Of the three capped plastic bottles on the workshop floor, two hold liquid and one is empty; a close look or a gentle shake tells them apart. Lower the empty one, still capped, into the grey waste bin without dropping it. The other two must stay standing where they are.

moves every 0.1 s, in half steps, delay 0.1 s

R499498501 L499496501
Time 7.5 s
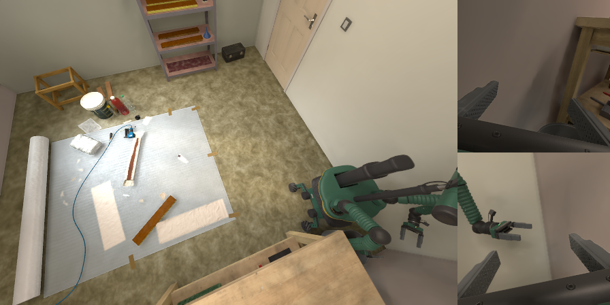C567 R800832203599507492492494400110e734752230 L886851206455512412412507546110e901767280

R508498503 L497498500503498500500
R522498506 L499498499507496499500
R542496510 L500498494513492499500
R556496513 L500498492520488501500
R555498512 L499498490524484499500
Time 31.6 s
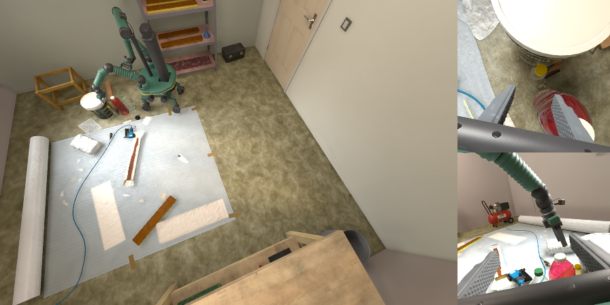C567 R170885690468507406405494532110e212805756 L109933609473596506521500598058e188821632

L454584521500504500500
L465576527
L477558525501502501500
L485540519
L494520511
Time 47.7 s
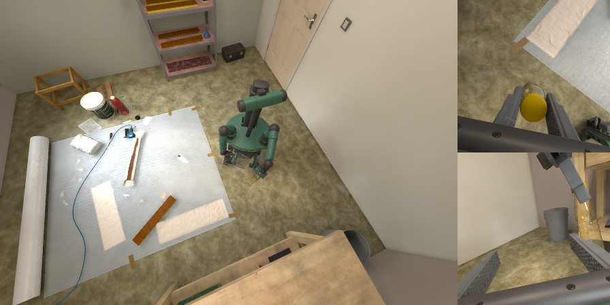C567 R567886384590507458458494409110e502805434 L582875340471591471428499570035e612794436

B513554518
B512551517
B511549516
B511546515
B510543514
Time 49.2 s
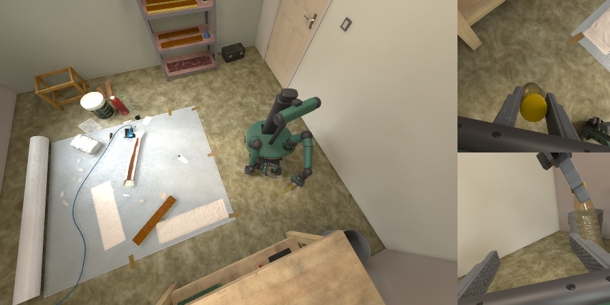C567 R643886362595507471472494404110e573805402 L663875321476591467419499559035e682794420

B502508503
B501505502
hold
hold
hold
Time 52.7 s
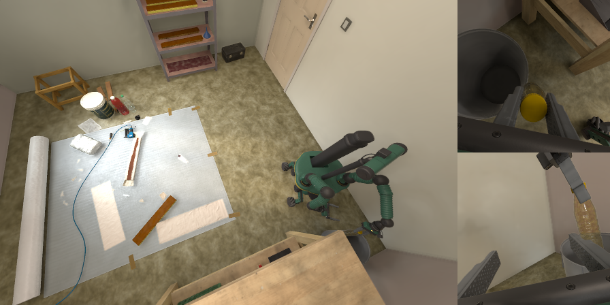C567 R777886263597507475476494403110e705805301 L800875222477591466417499555035e813794323

B522528501
B518523501
B514518501
B511513501
B507509500
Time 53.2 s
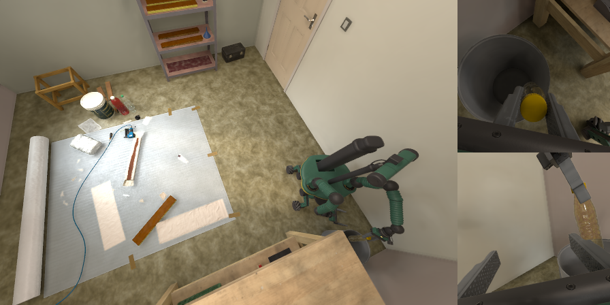C567 R791886253597507476476494403110e720805289 L814875213477591466416499555035e828794312

hold
hold
hold
hold
hold
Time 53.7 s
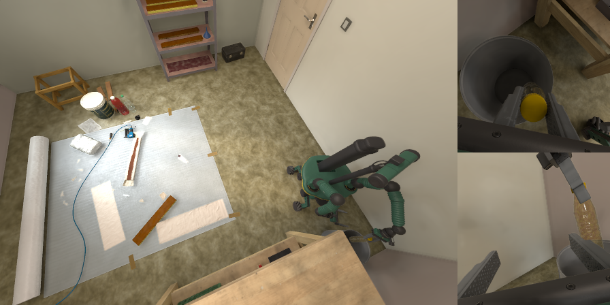C567 R793886252597507476476494403110e723805288 L815874211477591466416500555035e830794311

L506510489501500499500
L512526478503500497500
L517550465506500495500
L518566461506500495500
L518584461506500495500
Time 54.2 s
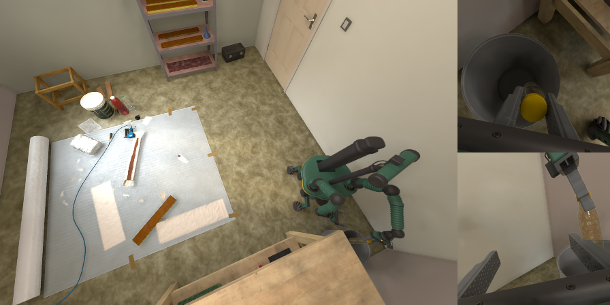C567 R793886252597507476476494403110e723805288 L817880207479593469417500555035e829797304

L515594464504500496500
L511602468504500496500
L509604472504500496500
L506604478504498496500
L503604480503498497500
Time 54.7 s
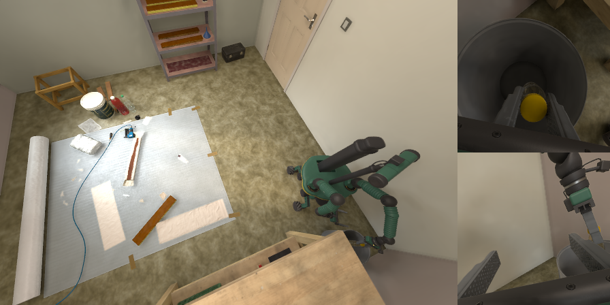C567 R793886252597507475476494403110e723805288 L821909197483596475417500555035e828808285

L502606482502500496500
L503606483502500496500
L503606483504500496500
L502606484504500496500
L500606486
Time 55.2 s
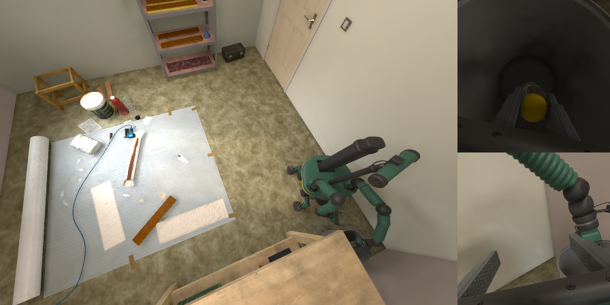C567 R793886252597507475476494403110e723805288 L822935193486597479417500555035e827824270

L500604489
L502598490
L502590493
L499570496
L499548499
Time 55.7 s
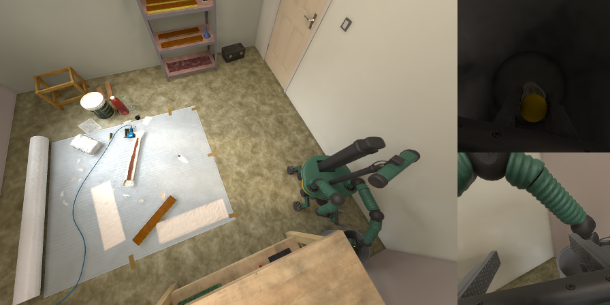C567 R793886252597507475476494403110e723805288 L823963190488597481417500555035e827843260

L500532500500500500500
L500524500
L500522500
L500518500
L500510500
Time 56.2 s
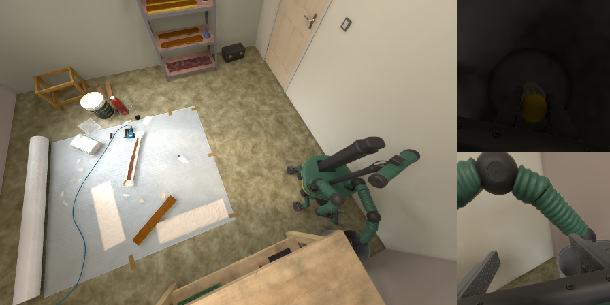C567 R793886252597507476476494403110e723805288 L822974189488597481417500555035e827851258

hold
hold
L500502503500500500534
hold
hold
L500496500
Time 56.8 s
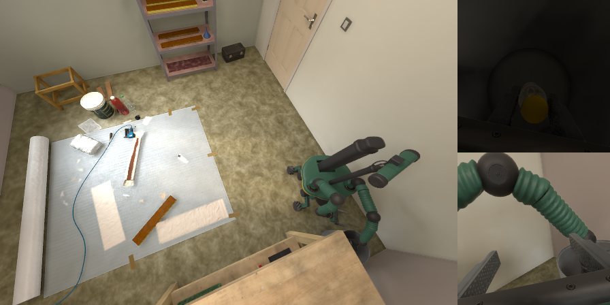C567 R793886252597507476476494403110e723805288 L822974189487597480417500555044e828853258

hold
hold
L501494501
L501478504
L504458507
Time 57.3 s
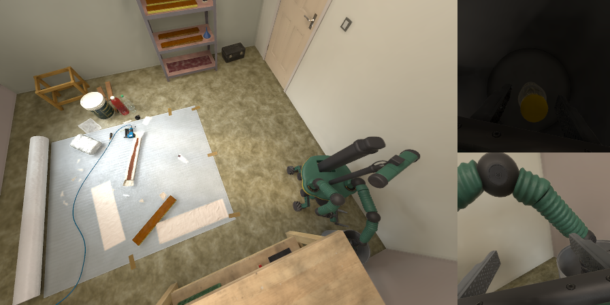C567 R793886252597507476476494403110e723805288 L822975189487597480417500555070e828852258

L508434512
L511414517500500500504
L509396516e509418533
L508388514499500501514
L507384510493500504500
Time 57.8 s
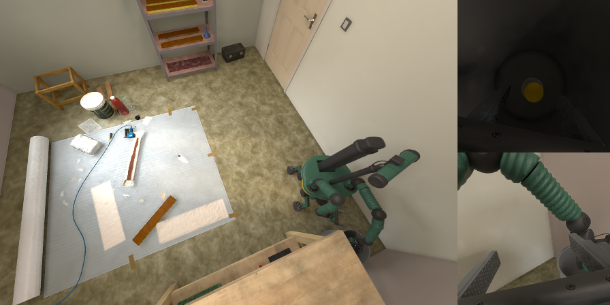C567 R793886252597507476476494403110e723805288 L824957192487597480417501555074e829836263

L504384507490500507512
L503382503491500508500
L503384503491500508508
L500392503491500508500
L500406503493500507504
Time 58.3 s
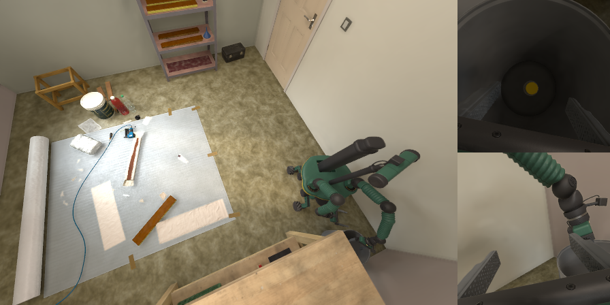C567 R793886252597507476476494403110e723805288 L825927194482594472416501555106e832816276

L501430501494500505500
L501452501
L500474500499500501500
L500490500
hold
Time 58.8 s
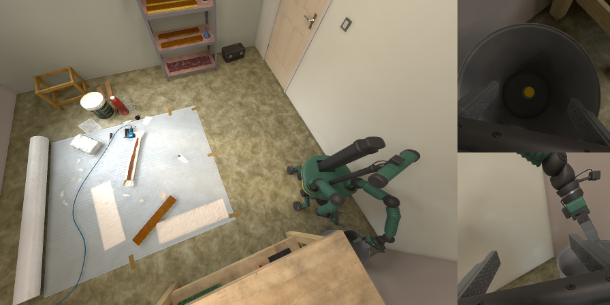C567 R793886252597507476476494403110e723805288 L826910194479592467416500555110e834808284

hold
hold
hold
hold
hold
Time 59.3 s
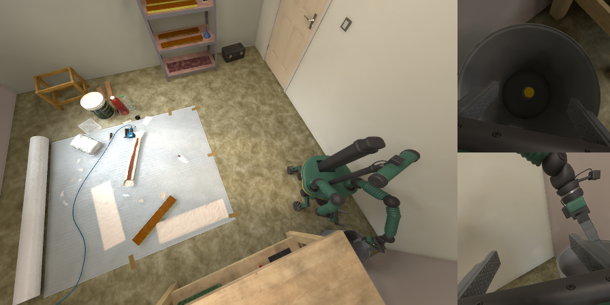C567 R793886252597507476476494403110e723805288 L826910194479592467416500555110e834808284

hold
hold
hold
hold
hold
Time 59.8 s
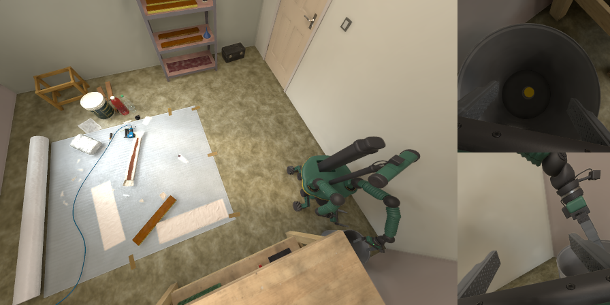C567 R793886252597507476476494403110e723805288 L826910194479592467416500555110e834808284

done
